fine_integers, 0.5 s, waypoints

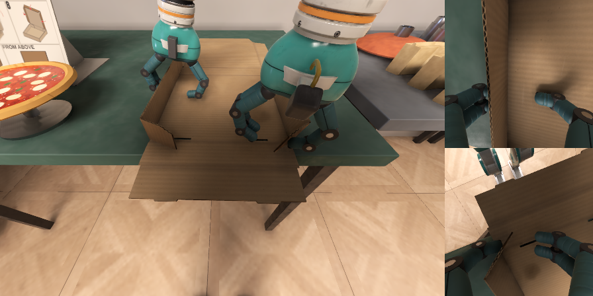R 355 -79 31, 3 8 -100, 32 94 8, 46, tips 0 -33 130, 12 31 131, -12 30 131. L 531 112 9, 1 21 -98, -2 -98 -21, 45, tips 0 32 129, 12 -31 131, -12 -31 131. Base. Head 0 50. Camera 183 0 216, 64 0 -76, 0 -100 0
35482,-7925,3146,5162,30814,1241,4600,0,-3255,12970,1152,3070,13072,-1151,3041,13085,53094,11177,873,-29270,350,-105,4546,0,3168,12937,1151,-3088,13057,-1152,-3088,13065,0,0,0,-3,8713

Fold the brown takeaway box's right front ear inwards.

39081,-6970,3780,10186,29315,1210,4434,0,-3056,12890,1151,3093,13067,-1151,3096,13144,52986,11101,-111,-29033,337,0,3077,0,3171,13233,1152,-2291,12776,-1151,-2291,12766,-2,-10,0,1,8712
